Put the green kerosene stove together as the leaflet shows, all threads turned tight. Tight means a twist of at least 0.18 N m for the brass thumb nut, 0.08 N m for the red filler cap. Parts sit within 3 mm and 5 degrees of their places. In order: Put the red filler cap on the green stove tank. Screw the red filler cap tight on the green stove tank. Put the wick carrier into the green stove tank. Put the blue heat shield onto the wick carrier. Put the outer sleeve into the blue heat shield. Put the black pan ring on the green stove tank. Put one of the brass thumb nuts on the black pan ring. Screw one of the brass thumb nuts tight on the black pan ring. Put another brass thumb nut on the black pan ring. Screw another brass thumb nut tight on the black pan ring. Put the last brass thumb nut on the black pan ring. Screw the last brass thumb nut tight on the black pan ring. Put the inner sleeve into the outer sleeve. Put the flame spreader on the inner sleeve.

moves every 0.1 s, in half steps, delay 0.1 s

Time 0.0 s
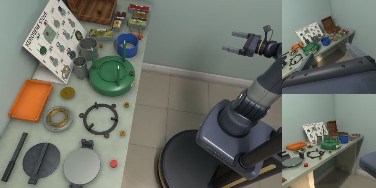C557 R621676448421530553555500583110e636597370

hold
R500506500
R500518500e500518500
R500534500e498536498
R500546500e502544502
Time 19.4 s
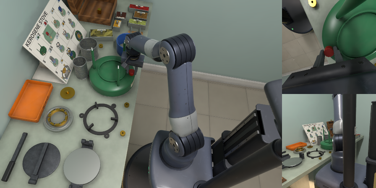C557 R510735438500600502402500519031e542628377

R500498502500382500500
R502500498500378500500
R502500498500382500500
R500500498500382500500
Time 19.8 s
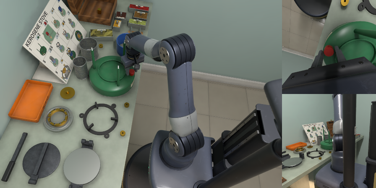C557 R510735439500600501419501441040e542629377

R500500498500382500500
R500498498500382500500
R500498500500380500500
R500498500500382500500
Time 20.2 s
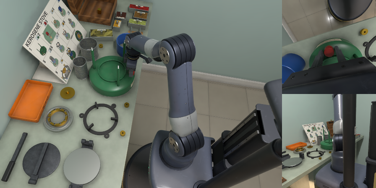C557 R510735438500600501496501400040e542629377

R500500498500382500500
R500500498502382500500
R500500500502382500500
R502498500500382500497
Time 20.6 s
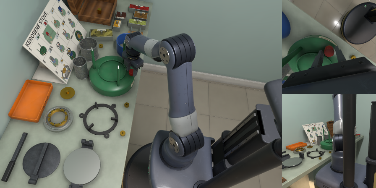C557 R509735438500600502576501435040e542628377

R502498500500380500500
R500500498500396500497
R500500498500480500497
R500500498500572500497
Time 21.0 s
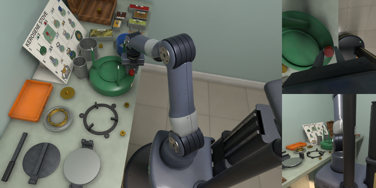C557 R510735438499600502599500515035e542629377

R500498500500612500497
R500498500500620500497
R500498500500620500500
R500498500500618500500
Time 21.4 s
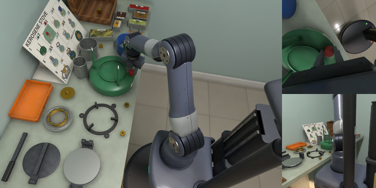C557 R510736438500600501585501448031e542629377

R500498500500618500500
R500498500500618500497
R500498500500618500500
R500498500500620500500
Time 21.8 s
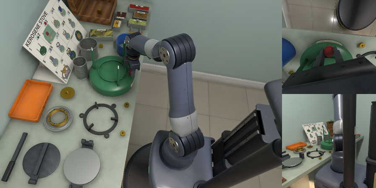C557 R510736438500600502513502401031e542629377

R500498500500620500500
R500498500500620500500
R500498500500616500500
R500498502500618502500
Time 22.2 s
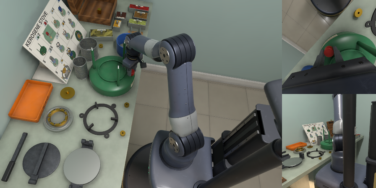C557 R510736438500600502430501428031e542629377

R500498502500618502500
R500498502500610500500
R500498502500570500500
R500498502502524500500
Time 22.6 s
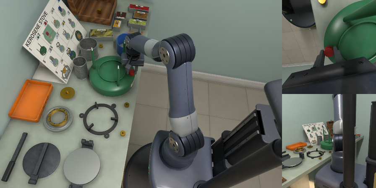C557 R510736438500600501400500507031e542629377

hold
hold
R500498502500450500509
R500498502500400500500
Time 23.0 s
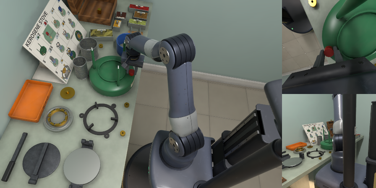C557 R510736438500600502402500518031e542629377

R500498500500380500500
R502500498500380500500
R502500498500382500500
R500500498500380500500
